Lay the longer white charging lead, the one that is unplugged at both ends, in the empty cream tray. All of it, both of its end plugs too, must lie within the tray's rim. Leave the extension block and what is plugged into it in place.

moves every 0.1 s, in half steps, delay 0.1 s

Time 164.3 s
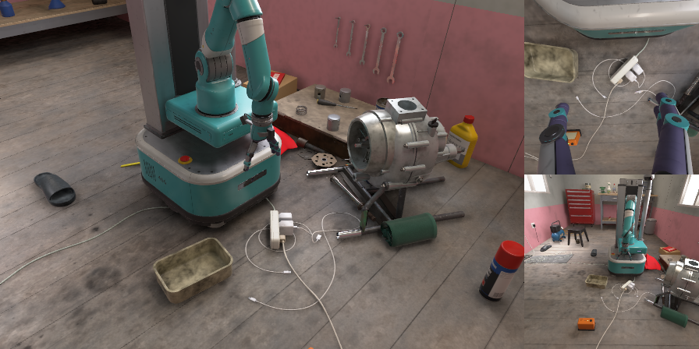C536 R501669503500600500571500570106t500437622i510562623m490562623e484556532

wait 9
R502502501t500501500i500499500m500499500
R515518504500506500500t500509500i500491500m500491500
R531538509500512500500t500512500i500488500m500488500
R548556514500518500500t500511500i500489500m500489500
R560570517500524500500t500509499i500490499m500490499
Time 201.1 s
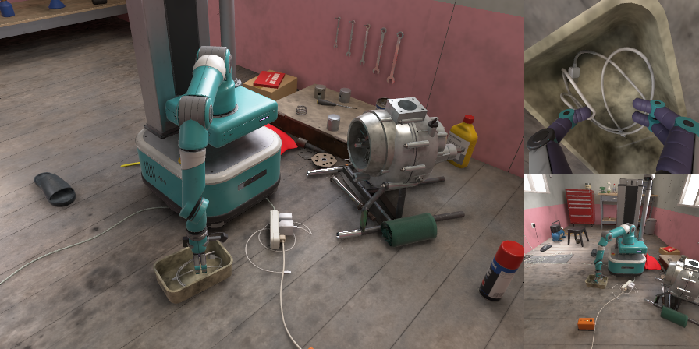C536 R454741465500600500519500402049t500468611i510532612m490532612e456624491

R499448502i500507506m500507506
R502436501
R508430500
R515422500
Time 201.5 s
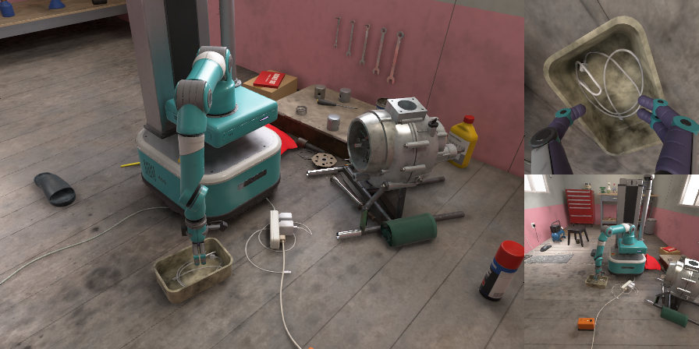C536 R455728466500600499519500402064t500460617i510539618m490539618e457611492

R522412502
R529408502
R532404503
R534404504
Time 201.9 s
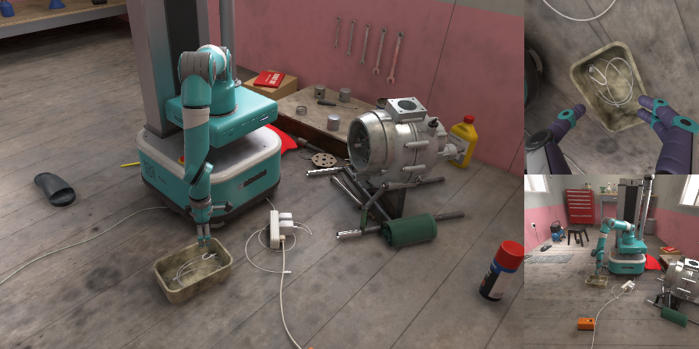C536 R460708466500600499519499402064t500460617i510539618m490539618e461592496

R535408502
R530422502
R522440502
R515462500
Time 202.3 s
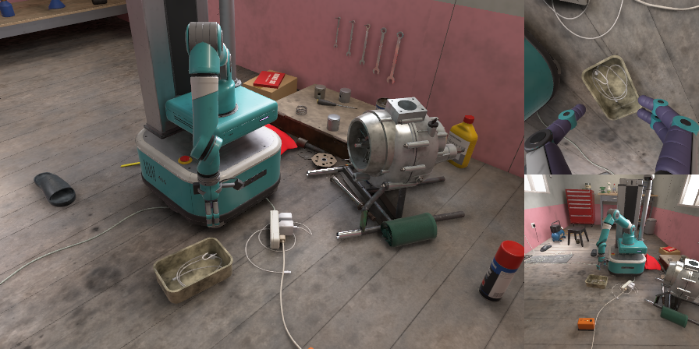C536 R467690467500600500519500402064t500460617i510539618m490539618e466579503

R504484499
hold
hold
hold
R507508496499508498500t500505496i500491491m500491491
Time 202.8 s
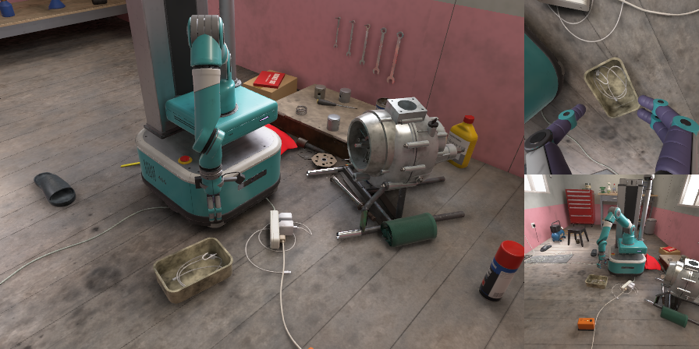C536 R467688467500600500519500402064t500460617i510539618m490539618e466577504

R516514494497516497500t500512491i500488491m500488491
R525522493497526497500i500489492m500489492
R529526492495532495500i500490497m500490497
R532530490496534493500i500494499m500494499
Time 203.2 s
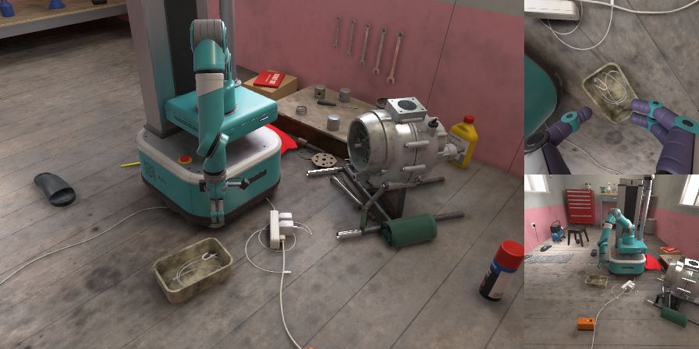C536 R472693465502600497501497400040t500472609i510526609m490526609e468581502

R532530490495534495500t500502499i500495500m500495500
R532530490495536495500t500505500i500495500m500495500
R532530488493536494500t500506499i500499499m500499499
R534530489493536494500t500510497i500495498m500495498
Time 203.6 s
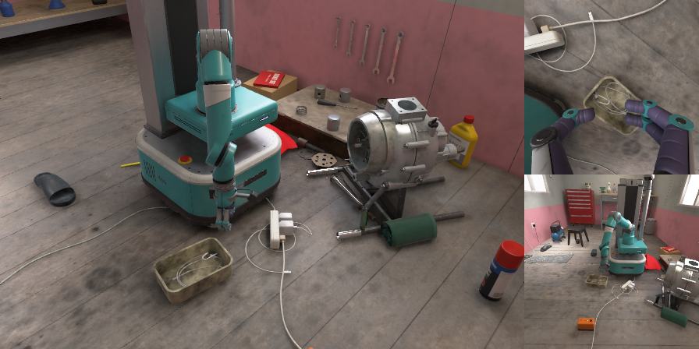C536 R479699463505600493474494404030t500476608i510520609m490521609e472586499

R534530491495536495500t500503500i500498500m500498500
R534528491496536493500i500500501m500500501
R532530490496534493500t500503499i500495499m500495499
R534530489493534494500t500500501i500500501m500500501
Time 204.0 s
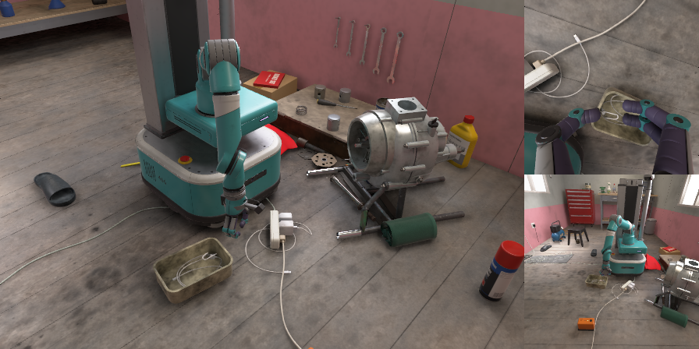C536 R487706461508599488449493414024t500480607i510519609m490519609e477592498

R534530489493536494500t500503499i500497499m500496499
R534530491495536495500t500499502i500502501m500502501
R534530489495536495500t500499501
R534530489495536495500
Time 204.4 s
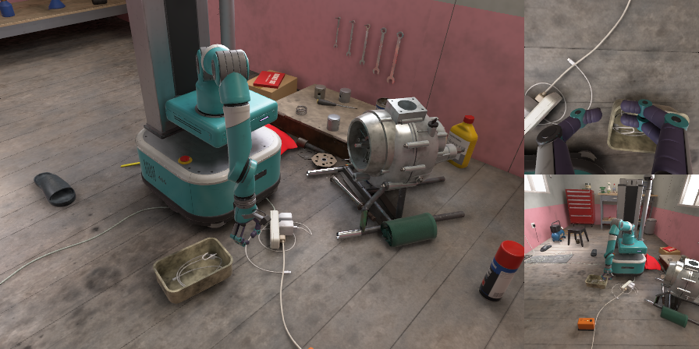C536 R494713458507598482428493431022t500481608i510518609m490518609e482598497

R534528489493536494500m500501500
R532528490494536492500
R531528492496536493500
R529530492495536495500
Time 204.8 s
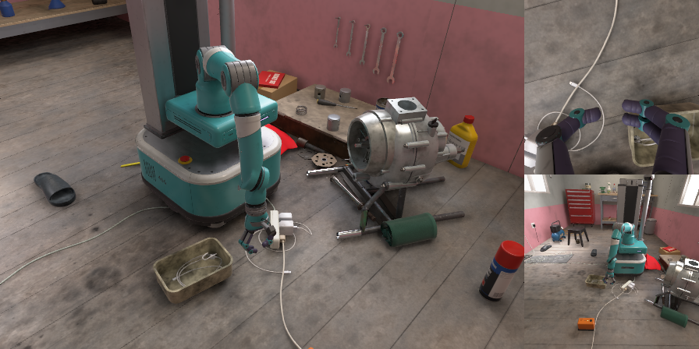C536 R501719456507597477412495453023t500481608i510518609m490519609e488605497

R527528491493536494500
R526526491493536494500
R526526491493538494500
R523526492493538494500
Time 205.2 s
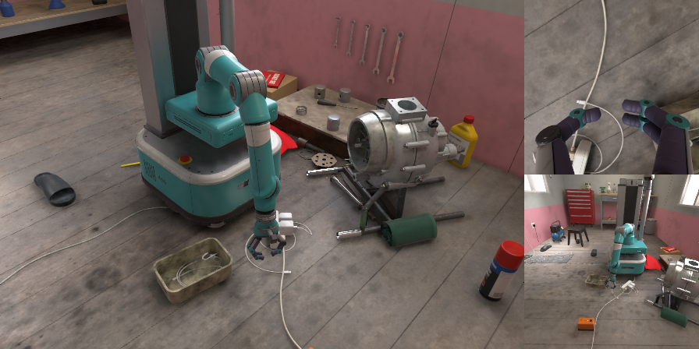C536 R507725454504596472402497478023t500481608i510518609m490519609e493612498

R523528492495536495500
R528542489497524497500
R532558488499512498500
R530570490
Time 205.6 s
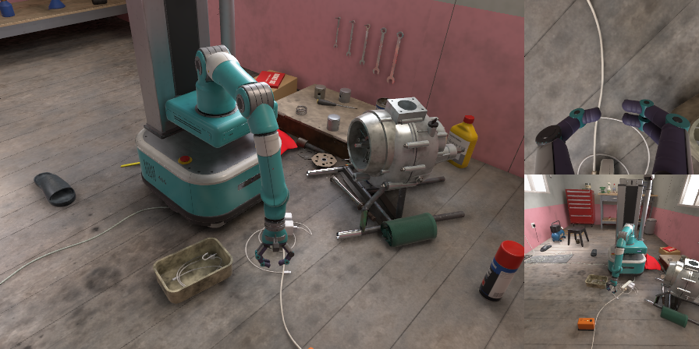C536 R513734452501595469400500496023t500481608i510518609m490519609e497624499

R523576492498502499500
R514568494
R510550494
R505526497
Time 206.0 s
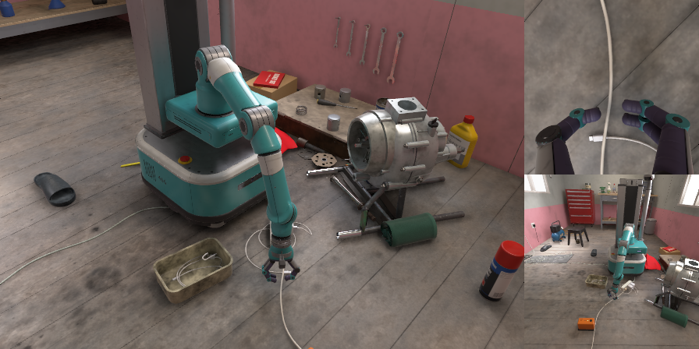C536 R517748451501595469400500497024t500481608i510518609m490519609e497642503

hold
hold
R501500498
hold
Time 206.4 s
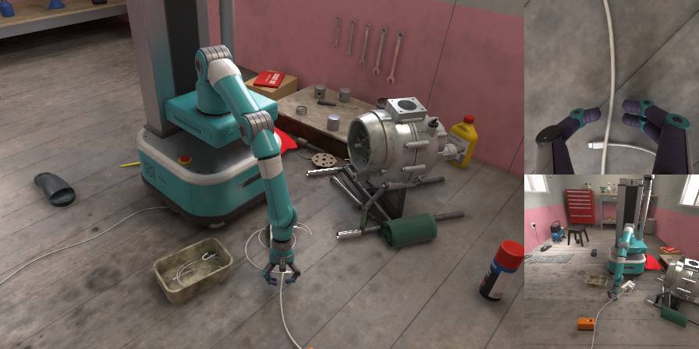C536 R517749451501595469400500497024t500481608i510518609m490519609e497643504

hold
Rt500503500i500497500m500497500
R498504499t500503499i500498499m500498499
R498508499t500502500i500498500m500498500
R499512502t500502499i500498499m500498499
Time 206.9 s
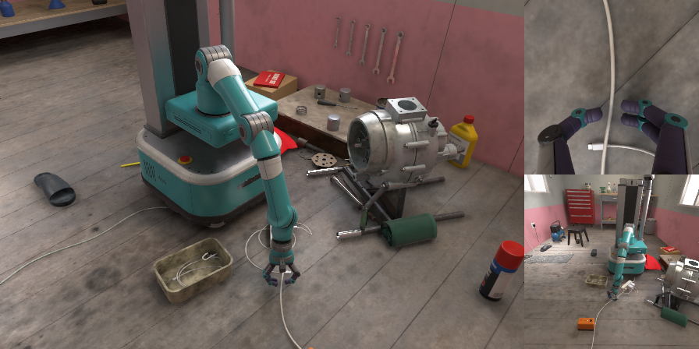C536 R517750451501595469400500497019t500483608i510517609m490517609e497645504

R500512500t500501500i500499500m500499500
R500512500t500501499i500498499m500498499
R500512500t500499500i500500501m500501500
R500512500t500500501m500500501
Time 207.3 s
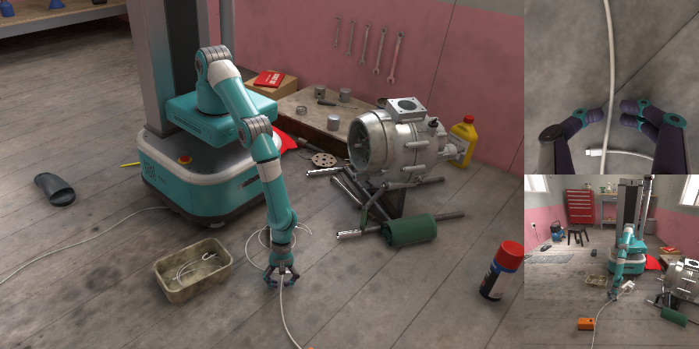C536 R517753451501595469400500497017t500484607i510515609m490515608e496648505

R500510500
R500512500
R500500500
hold
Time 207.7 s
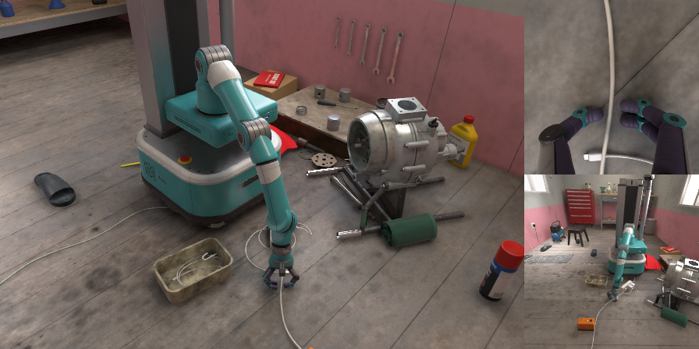C536 R517754451501595469400500497017t500484608i510516610m490515608e496650506

Rm500501503
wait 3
R499504502
R499506502t500504500i500495500m500497502
Rt500505500m500496501
Ri500494500
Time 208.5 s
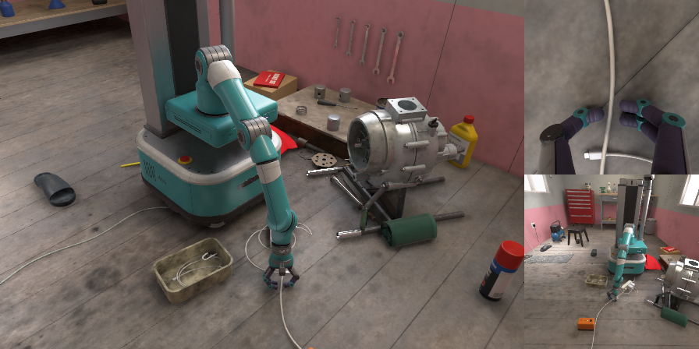C536 R517753451501595469400500497013t500486609i510513610m490515608e496649506

Rt500504500i500494500m500495501
R502506501t500503500i500494500
Rt500503500i500494500
Rt500503499i500494499m500496501
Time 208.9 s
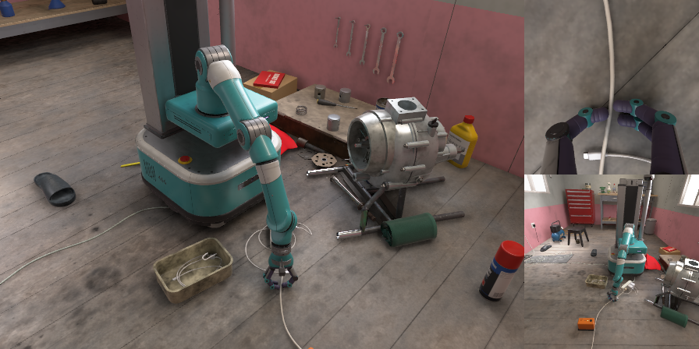C536 R517754451501595469400500497005t500490609i510507610m490512608e496650506

Rt500504499i500494499m500496501
Ri500494499
Rt500504499i500494499m500496501
Rt500505499
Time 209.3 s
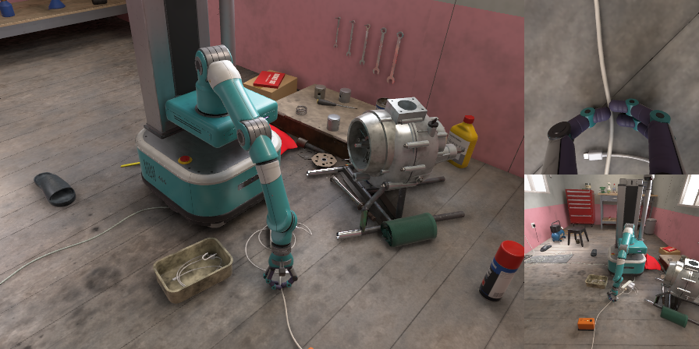C536 R517754451501595469400500497001t500492609i510503611m490511608e496650506

Rt500500499i500498498m500498501
Rt500503497i500496497m500499500
Rt500506495i500493495m500497499
Rt500508494i500492495m500495498
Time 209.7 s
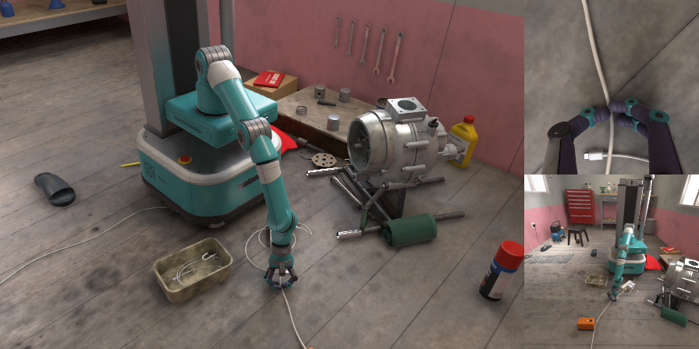C536 R517754451501595469400500497001t500492609i510503610m490511608e496650506

R499498502t500508495
R501492502m500497500
R505482505t500507496i500493496
R507474510t500505497i500494497m500500501
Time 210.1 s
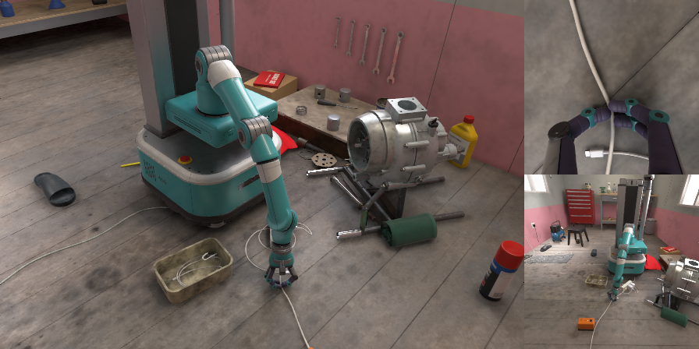C536 R517752451501595469400500497000t500492609i510503610m490509608e497646505

R510468515t500504497i500495497
R513468518
R511478513i500495497
hold
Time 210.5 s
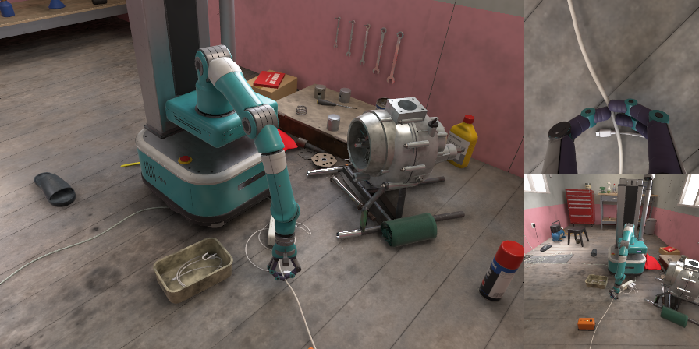C536 R520746454501595468400500497000t500492609i510503610m490510609e500637504

hold
hold
R513488504500494500500
R528476510499488498500
R538470513497484497500
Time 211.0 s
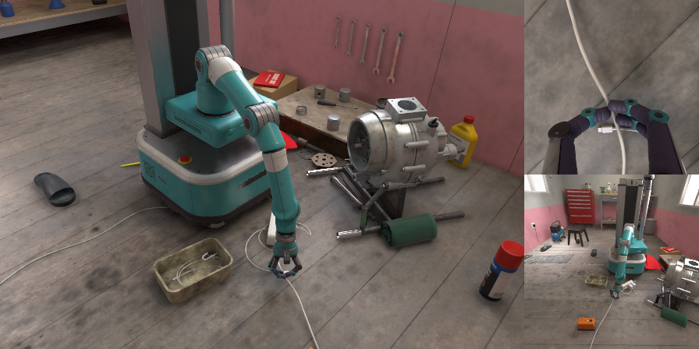C536 R522744455502595468400500494000t500492609i510503610m490510609e502634504

R543470516496482499500
R547478518494482498500
R549488518495480496500
R548500516495478496500
